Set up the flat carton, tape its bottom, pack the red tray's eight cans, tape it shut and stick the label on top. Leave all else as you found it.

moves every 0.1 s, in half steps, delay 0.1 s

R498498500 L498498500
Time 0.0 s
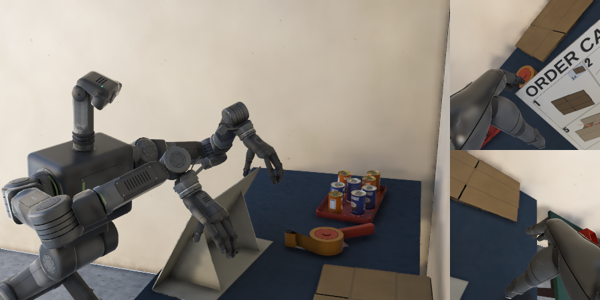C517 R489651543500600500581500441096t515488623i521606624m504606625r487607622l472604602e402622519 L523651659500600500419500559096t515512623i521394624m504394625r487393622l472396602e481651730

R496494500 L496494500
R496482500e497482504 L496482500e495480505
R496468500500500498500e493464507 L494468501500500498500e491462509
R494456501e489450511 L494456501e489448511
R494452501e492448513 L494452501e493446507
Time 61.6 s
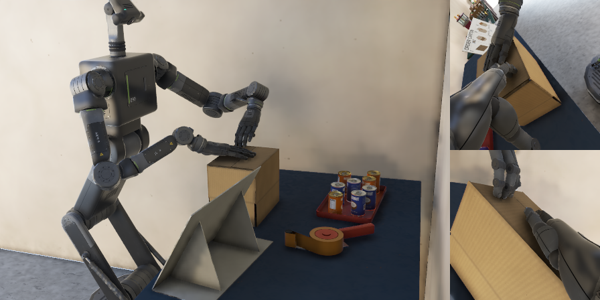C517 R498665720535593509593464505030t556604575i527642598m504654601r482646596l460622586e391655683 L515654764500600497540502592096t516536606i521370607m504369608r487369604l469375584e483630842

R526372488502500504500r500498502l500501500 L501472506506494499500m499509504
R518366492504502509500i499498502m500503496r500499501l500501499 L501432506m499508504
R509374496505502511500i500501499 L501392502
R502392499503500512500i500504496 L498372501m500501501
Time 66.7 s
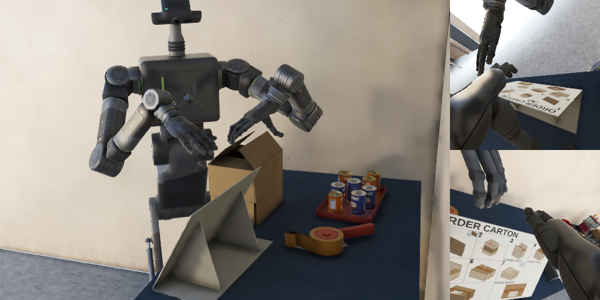C517 R474624632524596487559475423028t556604575i527643597m504651606r482645598l461620589e394638675 L520618649500600500597500524096t516536606i521370607m504370608r487369604l469375584e567613710

L520496500500474500500t500499501i500501501m500501501r500501501l500500501
L544496495500448500500t500496505i500505505m500505504r500505505l501503504
L558496494500434500500
L558494494500434500500i500506504m500505504r500506505l502505505
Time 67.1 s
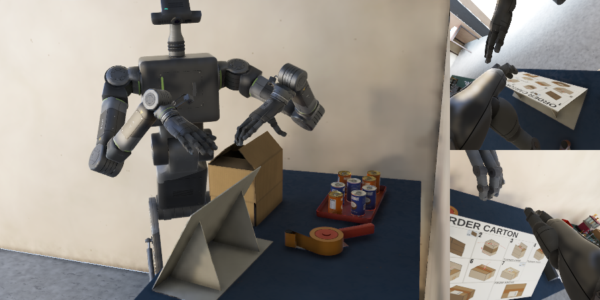C517 R474624633524596487559475423028t556604575i527643597m504651606r482645598l461620589e394638675 L526618648500600500589500545096t515534609i521373610m504373611r487372607l470377586e570613714

L559494492500432500500t500497502i500506504m500504504r500505504l501504504
L557494491498432500500t500497502i500504503m500504503
L555496493498434500500t500497502
L557494493500434500500i500499499m501500500
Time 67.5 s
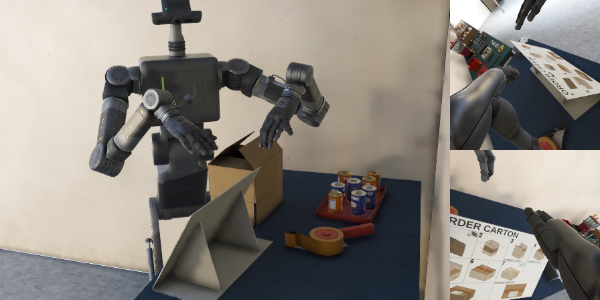C517 R474624633524596487559475423028t556604575i527643597m504651606r482645598l461620589e394638675 L538617646500600500560500580096t516530612i521379614m504378615r488378612l471382591e576612723

L557494491500434500500t500496502i500503501m500502501
L557496491500434498500t499500500i500500501m500500501
L555502493500436498500t499498501i500501501m500501500
L553506492500438500500t500491505i500505502m500503501
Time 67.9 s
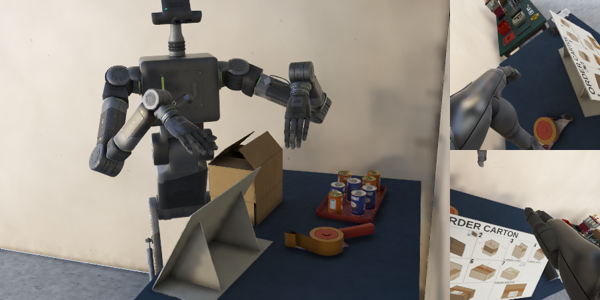C517 R474624633524596487559475423028t556604575i527643597m504651606r482645598l461620589e394638675 L550617644500600500518500598096t515527614i521379615m504379616r488378612l471382591e579611728

L548510494500442500500t500501500i500500499m500499500
L549516492500444498500t500503498i500498499
L545524491500448498500
L543532490500452500500
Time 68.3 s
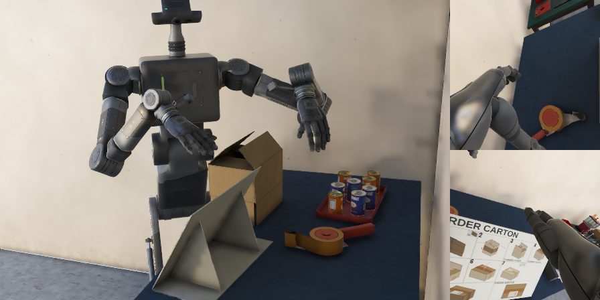C517 R474624633524596487559475423028t556604575i527643597m504651606r482645598l461620589e394638675 L560620643500600500478500598096t515527614i521380615m504379616r488378612l471382591e579610730

L538542492498456500500
L537552491498460498500
R498498502 L530566492500468498500
L524578491500476500500
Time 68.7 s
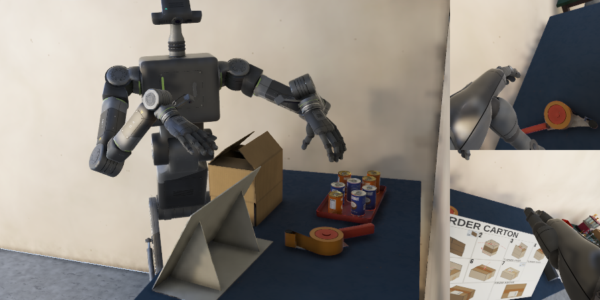C517 R474624633524596487559475423028t556604575i527643597m504651606r482645598l461620589e394638675 L568629640500600500451500587096t515526614i521379614m504378616r488378612l471382591e578614730

L517600489500486500500
L511614488
L509626487
L506628489
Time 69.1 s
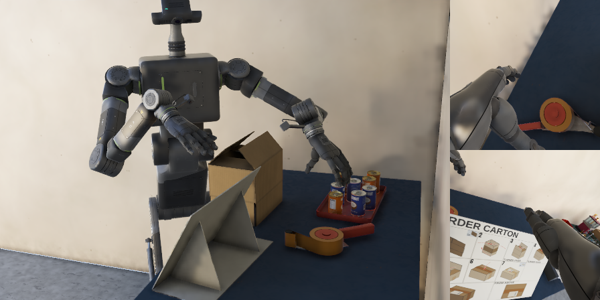C517 R474624632524596487559475423028t556604575i527643597m504651606r482645598l461620589e394638675 L572650638500600500443500582096t515526614i521379614m504378616r488378612l471382591e576620732

L506630489
L506620491
L503578495
L500530498
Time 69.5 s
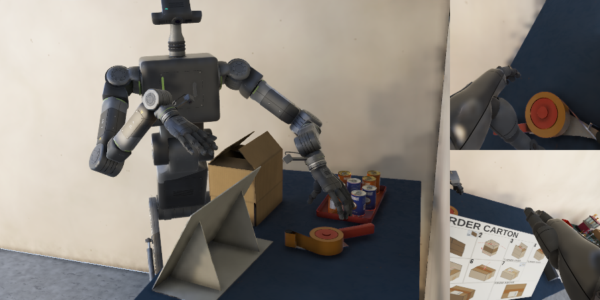C517 R474624632524596487559475423028t556604575i527643597m504651606r482645598l461620589e394638675 L574675636500600500443499582096t515526614i521379614m504378616r488378612l471382591e571629734

hold
hold
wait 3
L498494500
hold
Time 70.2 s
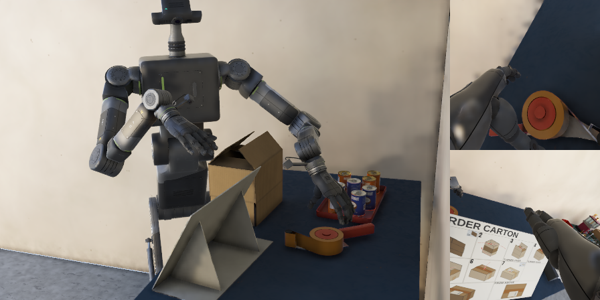C517 R474624632524596487559475423028t556604575i527643597m504651606r482645598l461620589e394638675 L574677635500600500443500582096t515526614i521379614m504378616r488378612l471382591e570630735

hold
L498498502
hold
Le506492499
Le515480497
Le521468496
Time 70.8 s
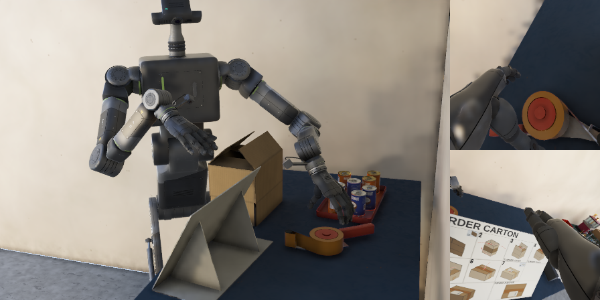C517 R474624632524596487559475423028t556604575i527643597m504651606r482645598l461620589e394638675 L574677635500600500443500582096t515526614i521379614m504378616r488378612l471382591e570630734

Le522464494
Le522462494
Le518468493
hold
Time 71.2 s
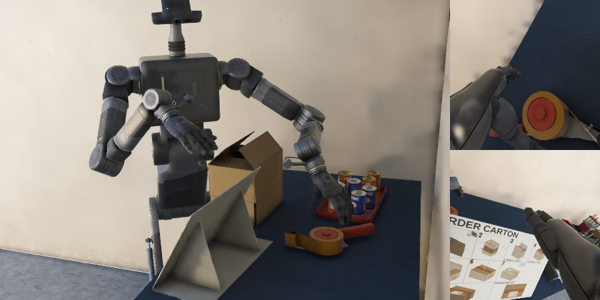C517 R474624632524596487559475423028t556604575i527643597m504651606r482645598l461620589e394638675 L574677635500600500443500582096t515526614i521379614m504378616r488378612l471382591e574623734

L498496502
hold
hold
L497540504500496500500
L495580503
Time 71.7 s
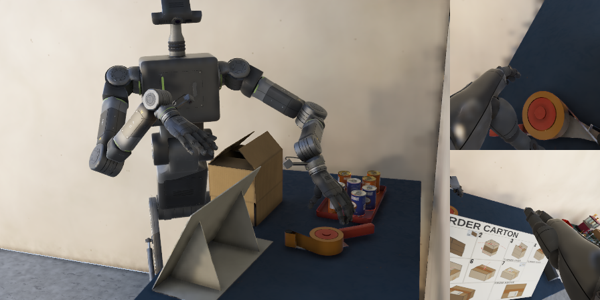C517 R474624632524596487559475423028t556604575i527643597m504651606r482645598l461620589e394638675 L574677635500600500443500582096t515526614i521379614m504378616r488378612l471382591e576621733

L493594505500496500500
L496570501
L498554502
L498542502
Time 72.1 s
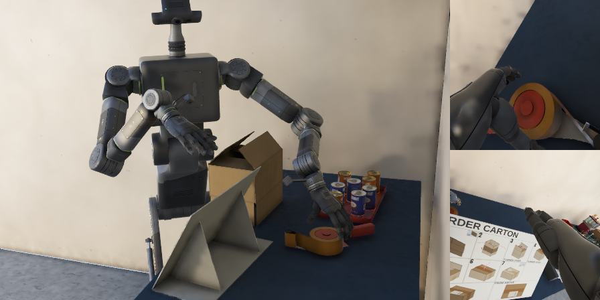C517 R474624632524596487559475423028t556604575i527643597m504651606r482645598l461620589e394638675 L574692635500600500441500581096t515526614i521379614m504378616r488378612l471382591e571627732

L498524502
hold
hold
hold
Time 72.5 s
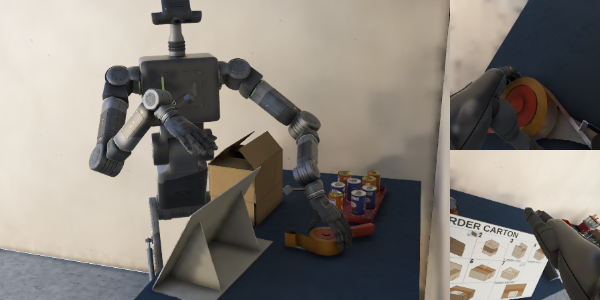C517 R474624632524596487559475423028t556604575i527643597m504651606r482645598l461620589e394638675 L574698635500600500441500581096t515526614i521379614m504378616r488378612l471382591e569630732

Lt500496503i500504503m500506504r500506504l501503503
Lt501495503
Li500504503m500506504r500506504l500503503
Lt500498501i500504503m500506503r500506503l500504503
Li500504503m500506503r500505503l500504504
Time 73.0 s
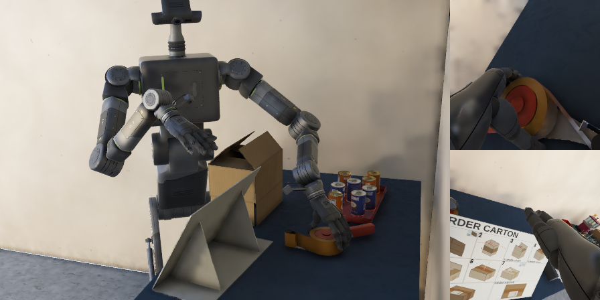C517 R474624632524596487559475423028t556604575i527643597m504651606r482645598l461620589e394638675 L574698635500600500441500581096t515522617i521384618m504385621r488384617l472385594e569630732

Lt500499501i500505503m500505503r500505503l500504504
Lt500498502i500506504m500504503r500504503l500505504
Lt500497502i500506503m500505502r500505502
Lt500497502i500501500m500505501r500506501l500506504
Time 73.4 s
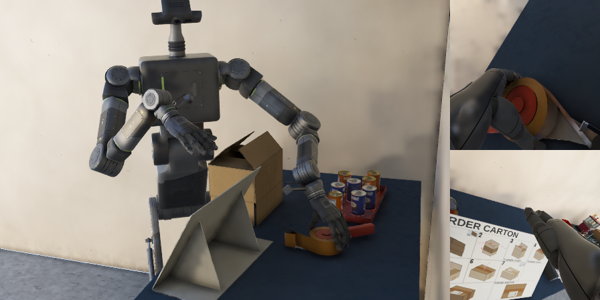C517 R474624632524596487559475423028t556604575i527643597m504651606r482645598l461620589e394638675 L574698635500600500441500581096t515520619i521388622m504391624r488391621l472392600e569630732

Lt500495503i500501500m500505501r500505501l500506504
Lt500498500m500505500r500506500
Lm500505500r500506500l500503502
Lm500505500r500505500l500502501
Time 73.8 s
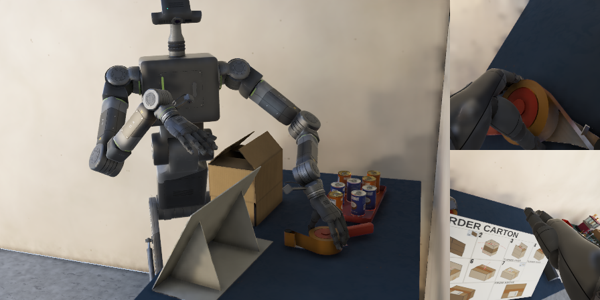C517 R474624633524596487559475423028t556604575i527643597m504651606r482645598l461620589e394638675 L574698635500600499441500581096t515521619i521390622m504398625r488399621l472399604e569630732

Lm500506500r500506500l500503502
Lt501500500i501500500m500501500r500501500
Lt501487504i500509503m500503500
Lt500473507i500516505m500506501
Lt500463506i500520505m500510500r500503501
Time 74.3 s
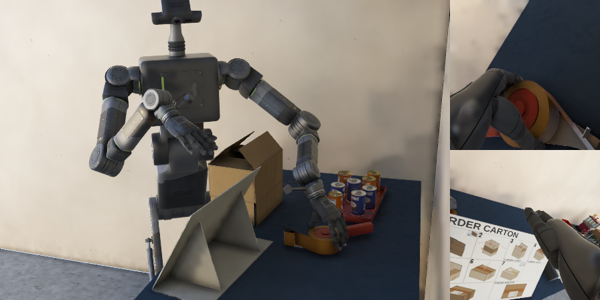C517 R474624633524596487559475423028t556604575i527643597m504651606r482645598l461620589e394638675 L574698635500600499441500581096t515519619i521393624m504401625r488403621l472402606e569630732

L498472500i499520505m500512500r500505501e513484499
L500424498t500469503i499522505m500515500r500507501
L501374496t498471503m500518501
L497348504t495472502i500526506m501518500r501508501
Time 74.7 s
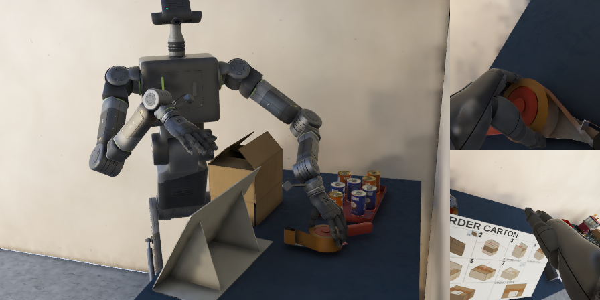C517 R474624632524596487559475423028t556604575i527643597m504651606r482645598l461620589e394638675 L574693635499600500441500581096t518512622i521390623m504397625r487400621l472402606e572627732

L492346509
L489348512t493472502
L487354514e525446497
L489352514t492473501m500520500
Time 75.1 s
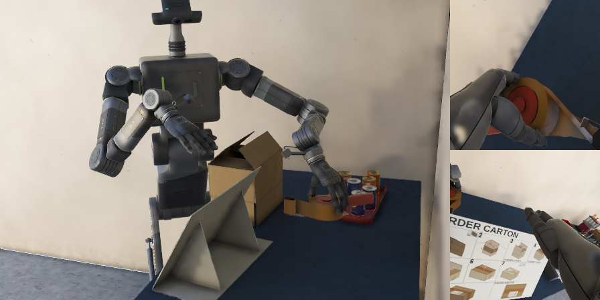C517 R474624633524596487559475423028t556604575i527643597m504651606r482645598l461620589e394638675 L573665637500600500441500581096t519512623i521390622m504395625r487398621l472402606e578618734

L489350514
L489352516t492473501r502509502
L487352516
L487352516t491474502
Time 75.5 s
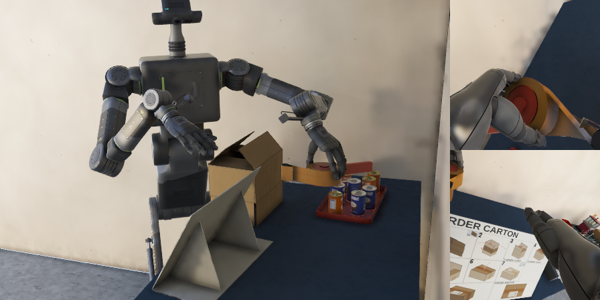C517 R474624632524596487559475423028t556604575i527643597m504651606r482645598l461620589e394638675 L571637639500600500441500581096t517512623i521390622m504395625r487397621l472402606e581608732

L489380512r501509502
L493434507
L495476503t494475502
hold
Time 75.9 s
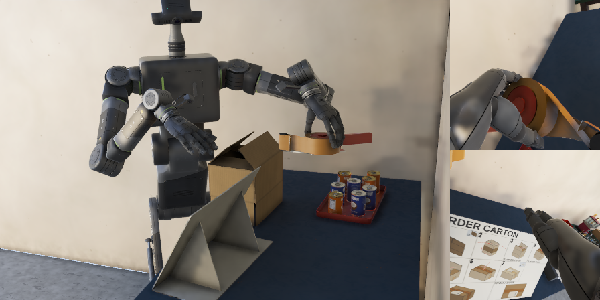C517 R474624632524596487559475423028t556604575i527643597m504651606r482645598l461620589e394638675 L569616641500600499441500581096t514513622i521390622m505395625r488397622l472402606e582601728

hold
Rm500502498
Rt511492504i499496505m500498502
Rt523467520i498489512m500491508r501495506 Lt496476502i499527507m500522501r501509502
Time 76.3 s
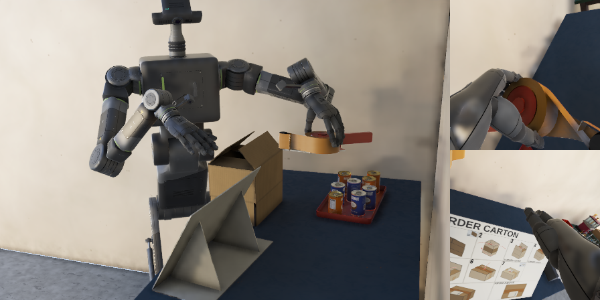C517 R474624632524596487559475423029t556604575i527643597m504651605r482645598l461620589e394638675 L569616641500600500441500581096t514512622i521390622m505395625r488397622l472402606e582601728

Rt514438538i496474521m500476516r503485514l503497503
Rt479416544i496473519m500463516r504477517l507493507
Rt441416529i497481511m500467510r504471516l510487511 Lt496476502r501507501
Rt450446511i498488505r502481509
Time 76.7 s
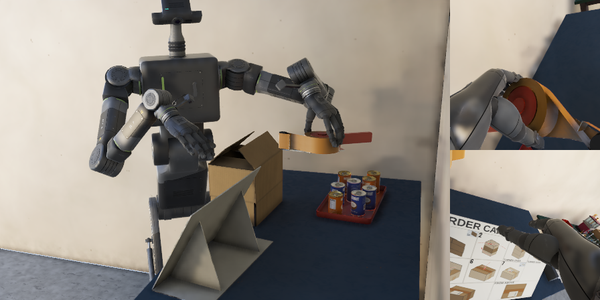C517 R474624632524596487559475423063t571544613i523618619m504625622r485630611l464615594e394638675 L569616641500600500441500581096t514513622i522388622m505395625r488397622l472402606e582601728

Rt468473498r501487505l504494505
Rt488490497 Lt497477502
R496494501498498498500 L491492502500504500500
R489480492494490491500 L459480502493522507500e506496511
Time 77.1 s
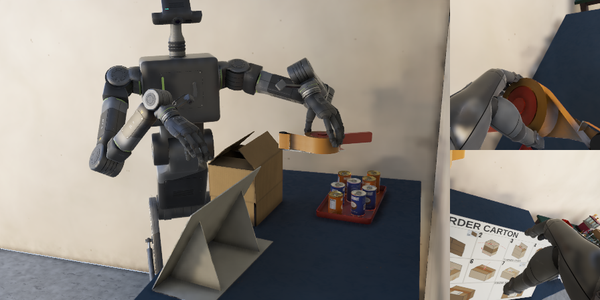C517 R474624632524596487559475423096t518489623i521602625m504607625r487608621l471605602e394638675 L569616641500600500441500581096t514513622i522388622m505395625r488397622l472402606e582601728

R481462482487480483500t499500500 L424464501483544513500e508498520
R475450474484476480500 L400454500476556518500t496478502i498530507e508502522
R473448474482474478500 L396454499474558517500
R475450472482474478500 L396456497476558519500
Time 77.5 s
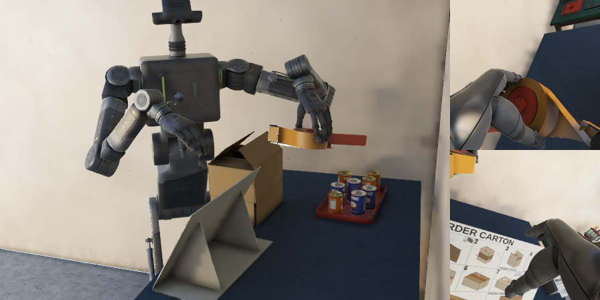C517 R472618629534593484564465432096t515488623i520601626m504607625r487607622l472605602e389638675 L557611641491599491462505592096t515513622i521389622m505395625r488397622l472402606e583601730

R475450472482474476500 L398456497476560519500
R477450473482474478500 L399456496476560519500
R477450473482474476500 L399456496476560519500
R477450473482474478500 L399454496476558519500
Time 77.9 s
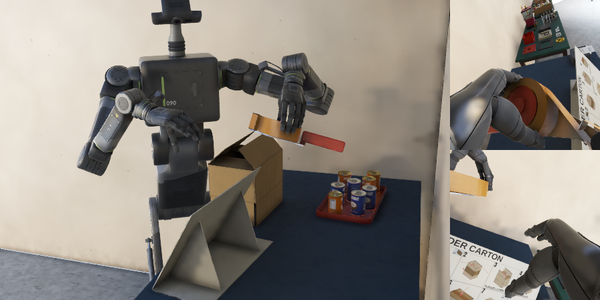C517 R468608623550584481568447449096t515488623i520601626m504607625r487607622l472605602e383636675 L537603639473595482500518598096t515513622i521390622m505395625r488397622l472402606e582604730

R475450472484474478500 L399456496476558519500
R475450472482474478500 L397456495474558519500
R475450472482474476500 L397458495476558519500t497478502i499530506r501508501
R477450473482474476500 L399456496476558519500
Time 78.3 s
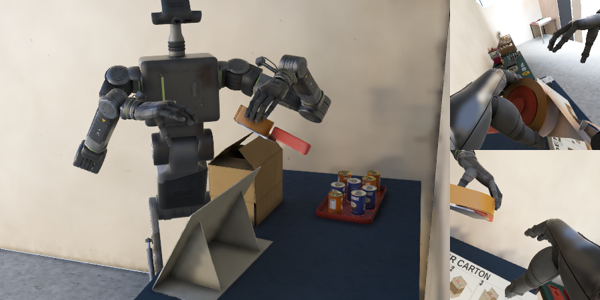C517 R465598617566573482567432469096t515488623i520601626m504607625r487607622l472605602e381634674 L516595638454587482534536587096t515513622i521390622m505395625r488397622l472402606e576609722

R477450471482474478500 L397456493476560519500
R479452471482474478500 L397456493474558519500
R479452471482474478500 L397458493474558519500
R481452474484474478500 L401460494476556519500
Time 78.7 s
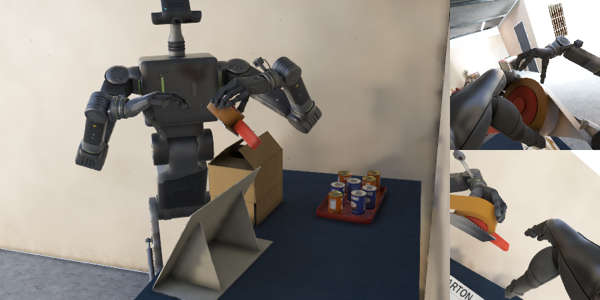C517 R461588611579560487559420489096t515488623i520601626m504607625r487607622l472605602e385630670 L496587637437577490558555560096t516513622i521392623m505396625r488398622l472402606e564614708

R489458475484476480500 L407460493478554518500
R522482482487482485500 L429468496483540513500t494477502i500528506r501508501
R556510487492490490500 L455478501488524508500
R589534494e540498496 L481490504493510503500
